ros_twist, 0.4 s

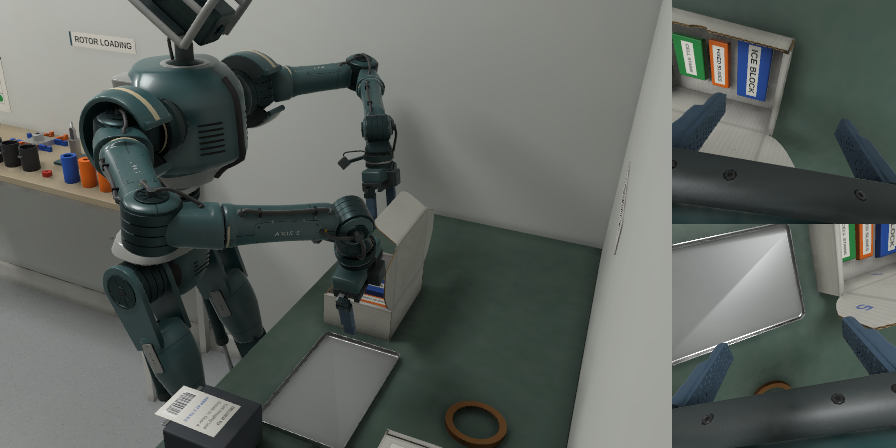R 515 -169 974, -1 35 -94, 0 94 35, 110. L 408 212 964, 17 -10 -98, 1 99 -10, 110. Base. Camera 858 -1064 1592, -37 82 -44, 91 42 3

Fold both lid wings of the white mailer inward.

right_twist: {linear: {x: 0.000, y: 0.000, z: 0.000}, angular: {x: 0.00, y: 0.00, z: 0.00}}
right_gripper: {position: 0.110}
left_twist: {linear: {x: 0.025, y: 0.223, z: 0.037}, angular: {x: -0.27, y: 0.24, z: -0.03}}
left_gripper: {position: 0.110}
cmd_vel: {linear: {x: 0.000, y: 0.000}, angular: {z: 0.000}}
